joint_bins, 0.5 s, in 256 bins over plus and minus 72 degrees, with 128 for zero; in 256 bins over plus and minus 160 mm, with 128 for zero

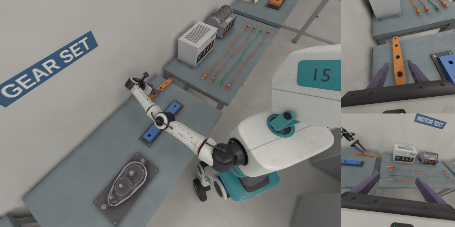R joints 96 97 -28 141 -66 82 31, 329 -273 363, 80 27 -54, 37 -92 8, 128. L joints 76 32 -39 22 -95 85 -79, 678 345 49, 30 -57 -76, -88 -47 0, 68. Torso joints 330. Base. Camera -22 482 922, 47 -17 -87, -35 -94 -1

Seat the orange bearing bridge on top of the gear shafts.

128 128 128 128 128 128 128 255 128 125 127 123 128 125 126 136 128 128 128 128
